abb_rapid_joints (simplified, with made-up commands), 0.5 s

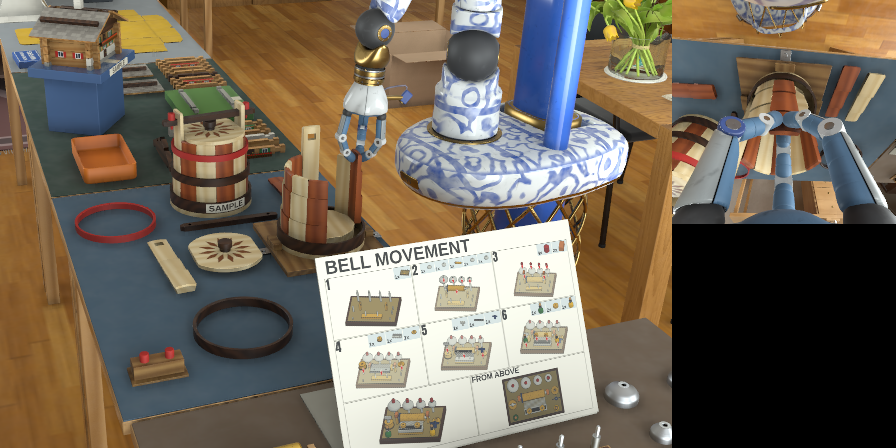R joints -51 4 -50 145 6 29 -57, 337 12 188, 8 0 -100, 58 81 4, 7, tips 0 -11 145, 7 3 144, -14 7 146. Torso joints 576. Base. Camera 1337 1449 899, -50 -75 -44, -84 53 4
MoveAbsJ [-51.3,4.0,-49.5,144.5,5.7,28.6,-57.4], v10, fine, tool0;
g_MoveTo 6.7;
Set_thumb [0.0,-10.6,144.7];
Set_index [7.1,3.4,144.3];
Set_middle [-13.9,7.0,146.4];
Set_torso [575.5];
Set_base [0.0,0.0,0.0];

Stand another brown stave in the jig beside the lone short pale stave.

MoveAbsJ [-46.6,9.3,-45.8,145.9,15.8,24.0,-67.2], v50, fine, tool0;
g_MoveTo 0.0;
Set_thumb [-1.0,-6.5,142.6];
Set_index [1.0,8.3,142.9];
Set_middle [0.4,-4.3,137.0];
Set_base [0.2,-0.1,0.0];
